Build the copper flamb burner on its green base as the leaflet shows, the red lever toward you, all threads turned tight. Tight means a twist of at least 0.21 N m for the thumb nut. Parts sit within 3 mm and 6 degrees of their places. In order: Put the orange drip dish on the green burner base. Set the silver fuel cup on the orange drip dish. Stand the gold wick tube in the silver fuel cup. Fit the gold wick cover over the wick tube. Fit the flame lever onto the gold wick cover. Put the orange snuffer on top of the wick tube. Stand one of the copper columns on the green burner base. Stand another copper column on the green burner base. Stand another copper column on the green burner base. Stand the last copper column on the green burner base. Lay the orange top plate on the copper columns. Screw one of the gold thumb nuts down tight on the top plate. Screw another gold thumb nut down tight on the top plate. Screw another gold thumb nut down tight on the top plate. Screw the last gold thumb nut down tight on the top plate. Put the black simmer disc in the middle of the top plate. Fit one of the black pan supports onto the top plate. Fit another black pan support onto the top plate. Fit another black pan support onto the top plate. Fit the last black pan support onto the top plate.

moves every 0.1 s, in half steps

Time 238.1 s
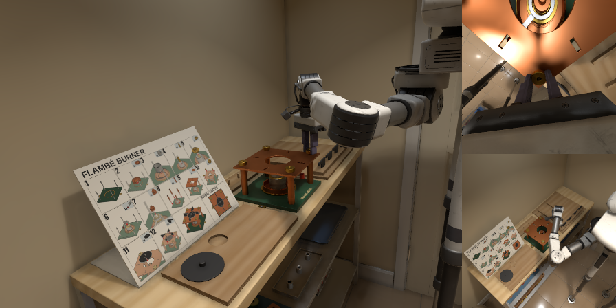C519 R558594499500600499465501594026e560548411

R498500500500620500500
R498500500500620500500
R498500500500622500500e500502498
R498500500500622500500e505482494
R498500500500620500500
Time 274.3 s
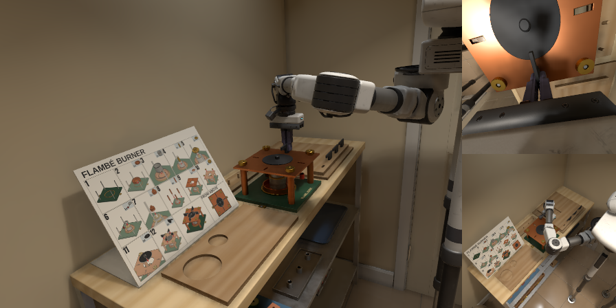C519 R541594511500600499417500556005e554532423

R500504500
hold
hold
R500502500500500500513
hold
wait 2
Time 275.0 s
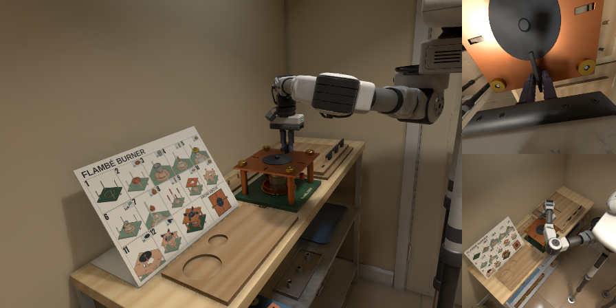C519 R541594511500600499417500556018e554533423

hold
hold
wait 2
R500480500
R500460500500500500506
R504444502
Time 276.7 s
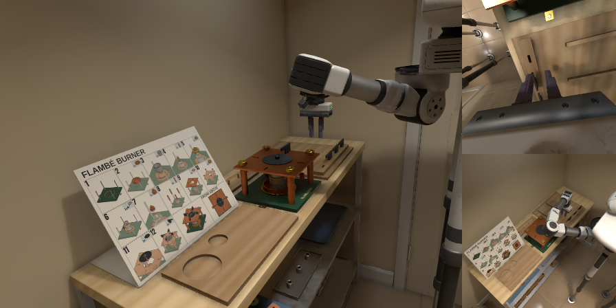C519 R575591536499600499417500556024e546523449

R577548554
R571552552
R564554545
R545548533
R526538519
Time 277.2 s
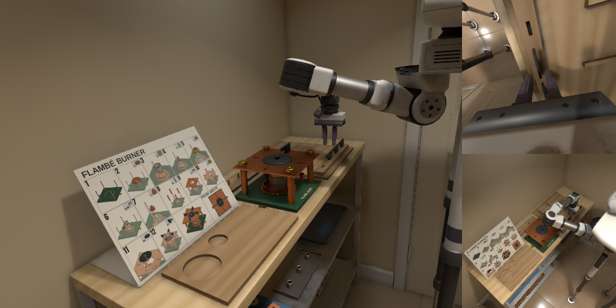C519 R590604547499600499417500556024e544525472

R509522507
hold
R500500500
hold
R500500500
R498510500
R496522500500498500500
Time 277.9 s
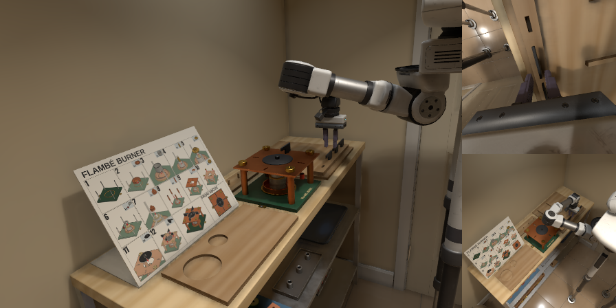C519 R590607547500600500417500556024e543527474

R498534500
R500540500
R500538500
R500532500
R500522500
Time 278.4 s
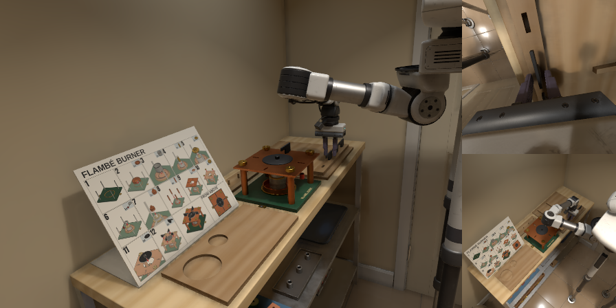C519 R590615547500600499417500556024e542531476

R500514500
R500506500
hold
hold
R500500500500500500476
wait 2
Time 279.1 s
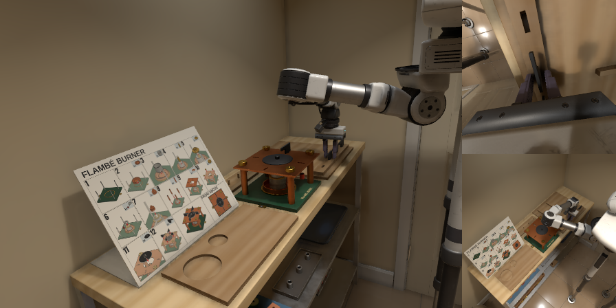C519 R590618547500600500417500556024e542532477

hold
hold
hold
hold
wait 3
R500476500
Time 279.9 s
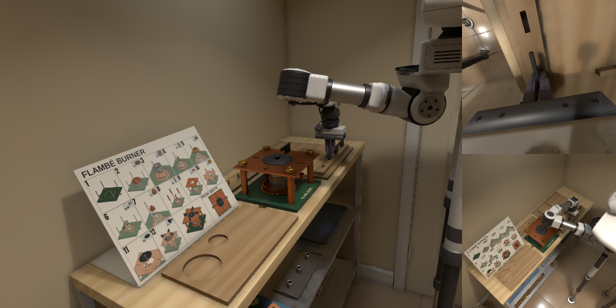C519 R590618547500600500417500556005e542532477

R498450500500498500500
R485420492500490500500
R466404482500480500500e508464441
R441402470500468500500e503492416
R424412460498458498500e506498406
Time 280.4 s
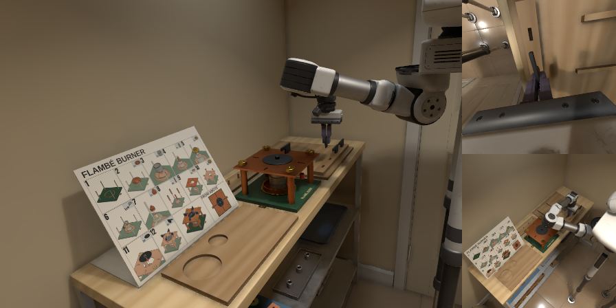C519 R584598544499600500410499545005e543525465

R409426452498448498500e516486403
R401436449498444500500e524474406
R397446447500442502500e522494412
R393454446500440502500e516516423
R391462444500438500500e517514431
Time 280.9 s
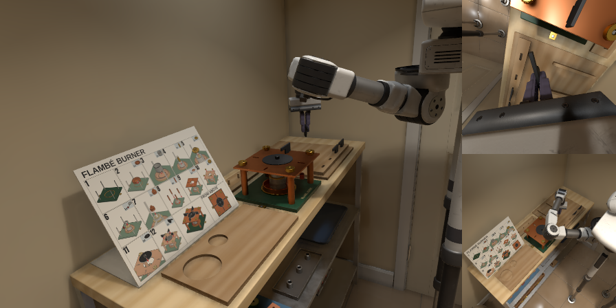C519 R559582531500600500400500497005e548524442

R390468442498438500500e522498442
R388476442498438502500
R388484442498438502500
R386492441500436500500
R388502442500436500500
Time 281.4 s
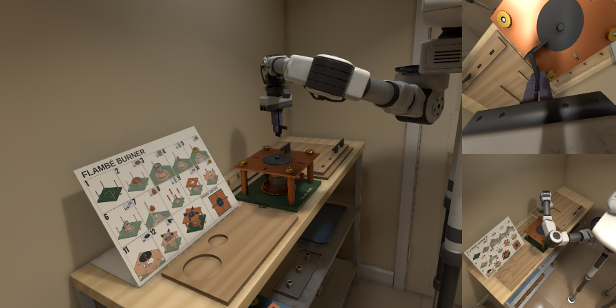C519 R531577516501600499417501445005e553523430

R395522446500440502500
R409538452500448502500
R437548469500464502500
R467544484500482502500
R490528497
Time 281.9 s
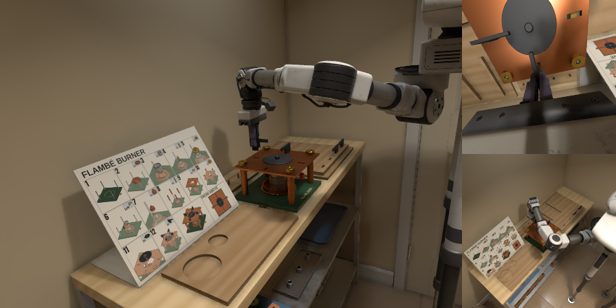C519 R511586505501600499444500417005e554527427

R498510500500500500500
hold
hold
R502504502
R504510502
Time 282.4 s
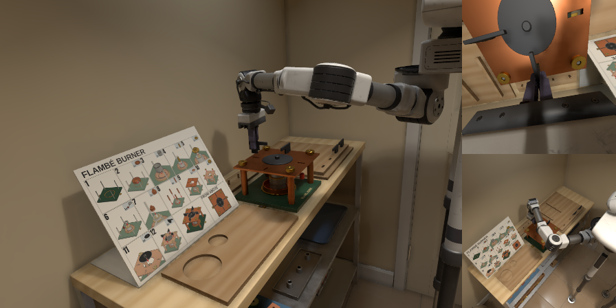C519 R511587505501600499444500417005e553528427

R502520500
R500526500
R500526500
R502522500
R500516500
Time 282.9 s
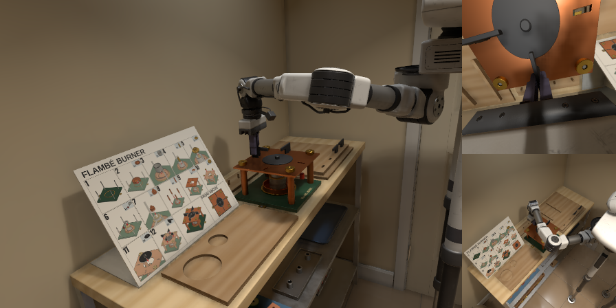C519 R511593506501600499444500417005e553530426

R500510500
hold
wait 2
R500500500500500500513
hold
hold
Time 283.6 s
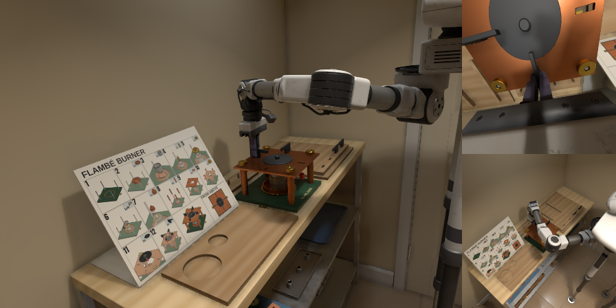C519 R511594506500600499444500417006e552531426

hold
hold
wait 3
R500480500
R502458500500500500506
R508440505500504500500
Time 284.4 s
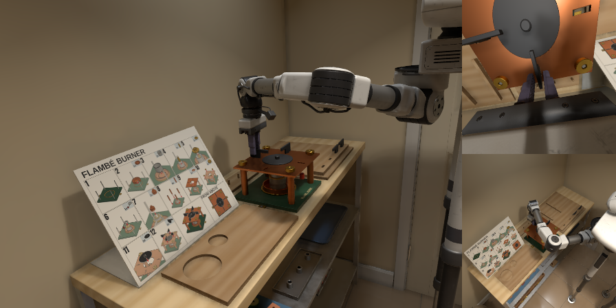C519 R511590506501600499444500417018e553529426

R521438514500510500500
R549450531500524500500
R575466550500536500500
R594484562500544500500
R600498565500548500500
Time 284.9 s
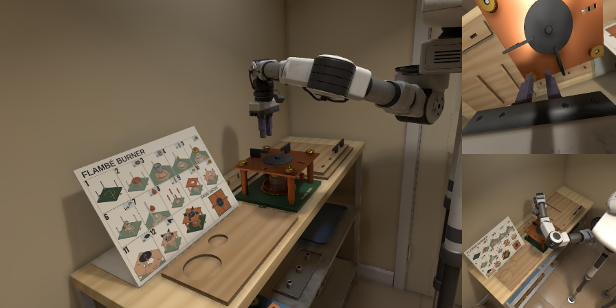C519 R525579515500600500426500432024e553523430

R602508565500550500500
R602512565500550498500
R601514567500550498500
R599518567500550498500
R600522565500550500500
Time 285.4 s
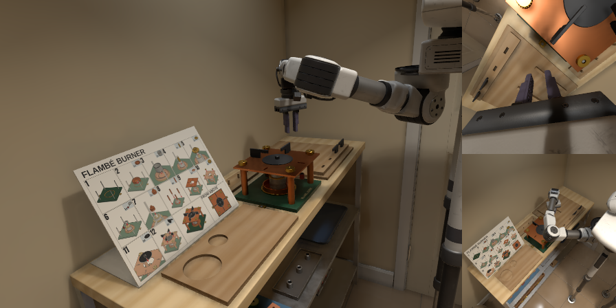C519 R551582532500600499404500471024e548524443

R600526565500548500500
R600528565500548500500e476518588
R598530565500548498500
R598532563500548498500
R596534563502546500500
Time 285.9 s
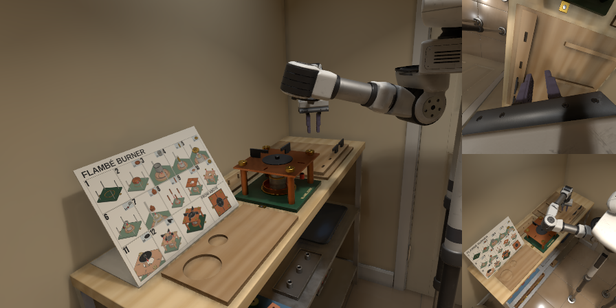C519 R576590549500600499401500513024e543527466

R598538563502546500500
R594542562500546498500
R588548558500544498500
R577550551500538500500
R554546536502526500500
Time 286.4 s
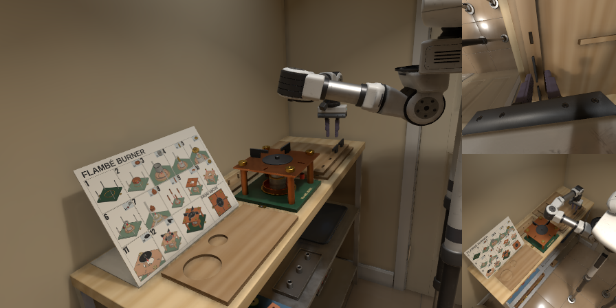C519 R599601564500600499413500550024e545533493

R532538522502516500500
R513522509
R504508502
hold
hold
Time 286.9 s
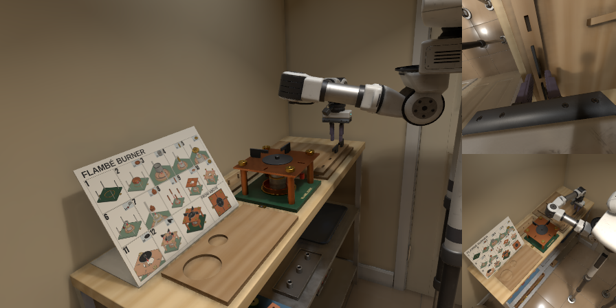C519 R603606567499600500417500556024e546535499

R498510498
R498522496
R498534496
R500540498
R500540500
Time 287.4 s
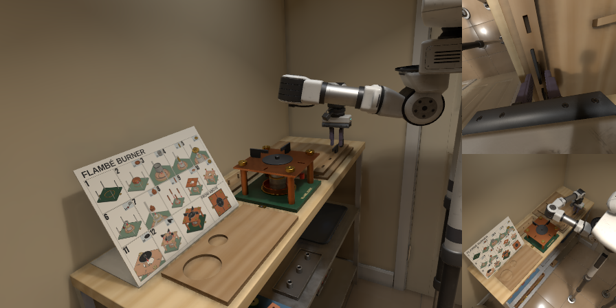C519 R603612566499600500417500556024e546538499

R500532500
R500522500
R500514500
hold
R500502500
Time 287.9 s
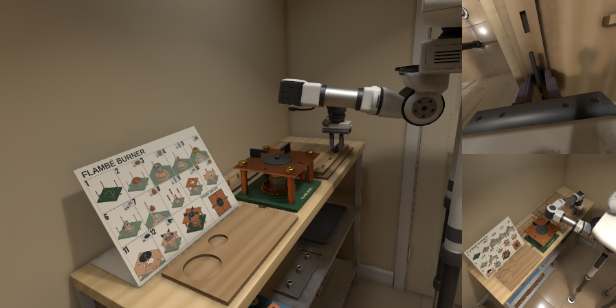C519 R603618566499600500417500556024e545541500

R500500500
R500500500500500498476
hold
hold
hold
hold
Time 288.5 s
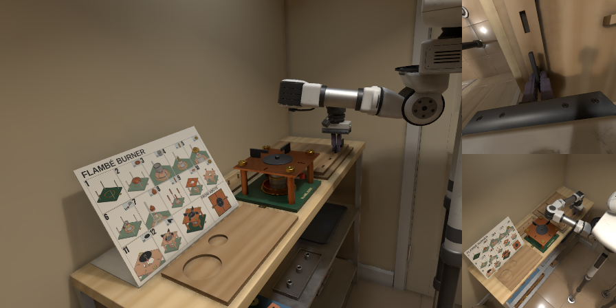C519 R603618566500600500417500556008e545541499

hold
hold
hold
R500480500
R498458496500502500500
R486436480500510502500
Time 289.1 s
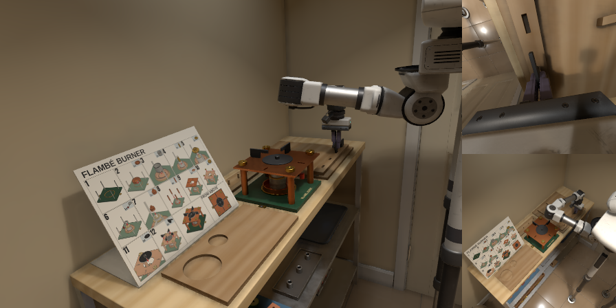C519 R602612565500600500418500557005e545539498

R474426459498520500500
R458428437498532500500
R446436422500542500500e481484391
R441446411500548500500e483496375
R440452407498550500500
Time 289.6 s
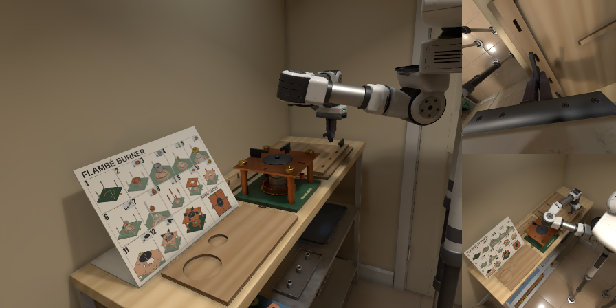C519 R590596547500600500441500580005e542533475

R438456407498550500500
R436460405498552500500
R434464402500552500500
R434468402500552500500
R434472402498552500500
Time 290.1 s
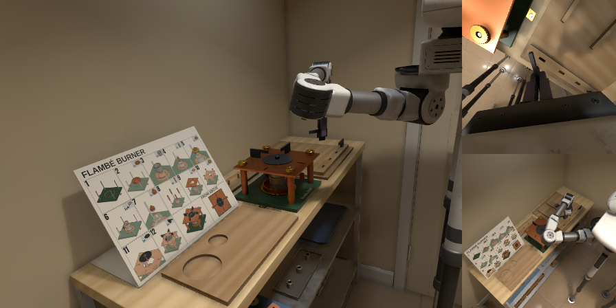C519 R574586523501600500482500598005e545537442

R434474402498554500500e547518382
R432478402500554500500e561502380
R432480400500552502500e575484383
R432486400500552502500e582480394
R432492402500554500500e578494410
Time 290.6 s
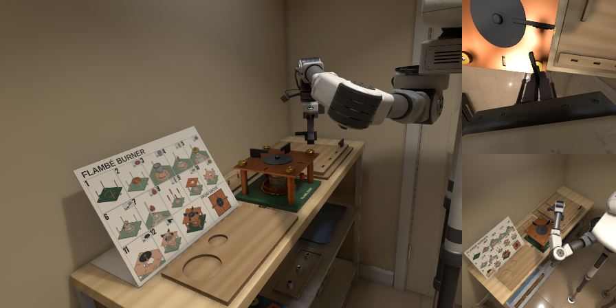C519 R558581498500600500528500596005e561538412

R436504407500552500500e575498424
R441516413500548500500e567502439
R458526439498534502500e545508459
R478530465498520502500
R491522487
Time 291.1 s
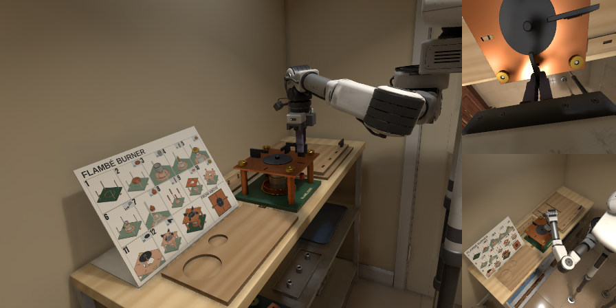C519 R547587481500600499555500583005e574540398

hold
hold
hold
R500504502502502500500
R502510504
R502520502
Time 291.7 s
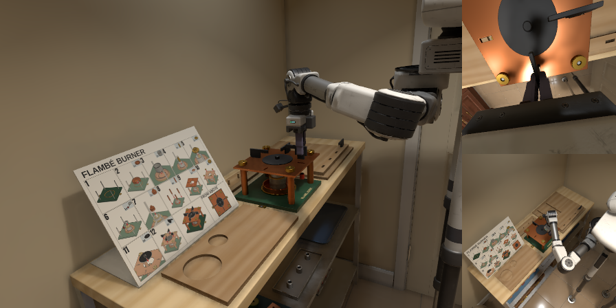C519 R547588482500600500556500583005e575542397

R502526502
R500526500
R500520500
R500514500
R500510500
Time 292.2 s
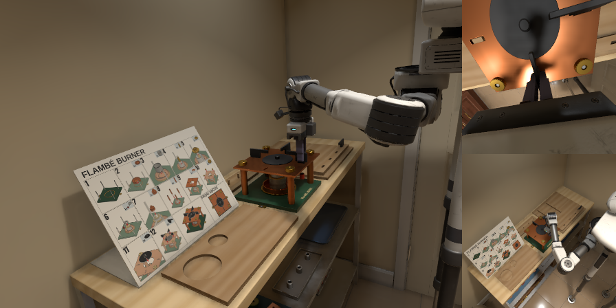C519 R547594482500600500556500583005e575544397

hold
hold
hold
R500500500500500500513
hold
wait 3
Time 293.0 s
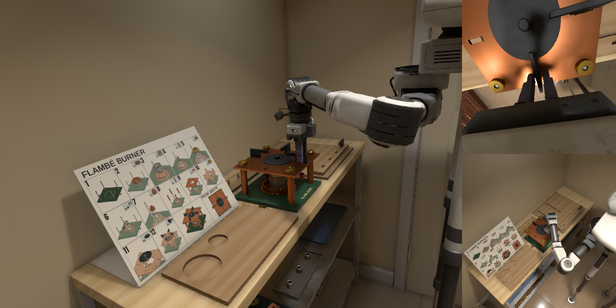C519 R547594482500600500556500583018e575545397

hold
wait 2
R500478500
R502456502500500500506
R507440509500496500500
R514438522500490500500
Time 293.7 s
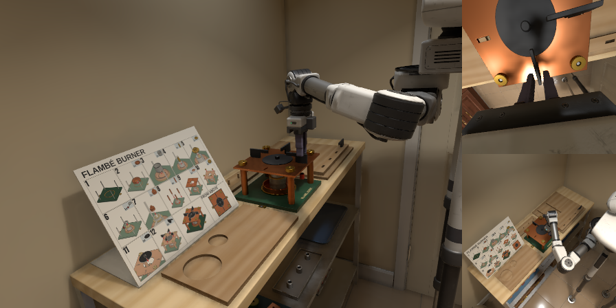C519 R548587482500600500555500583018e574541398

R531448548500480500500
R549466572500470498500
R557484587500462498500
R559494589500460500500
R561500589500460500500e455440580
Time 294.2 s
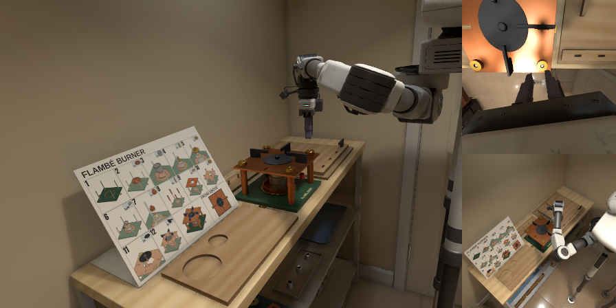C519 R559579500500600500532500595024e564528411

R561504589500462500500e457444586
R561508589500460498500e446478595
R561512589502460498500e437510604
R559514589502460500500e440514612
R559516589500460500500e447514619
